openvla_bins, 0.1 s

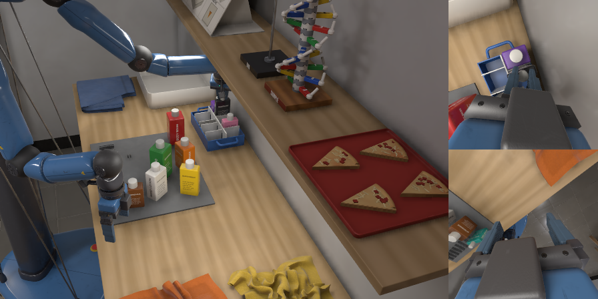R -307 215 1271, -4 80 59, -18 58 -80, 94. L -6 -240 1958, 4 45 89, 99 13 -11, 21. Base. Camera 1133, 4 -80 -59

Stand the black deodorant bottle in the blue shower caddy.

128 128 128 128 128 128 255 128 133 132 128 128 128 0 128 128 128
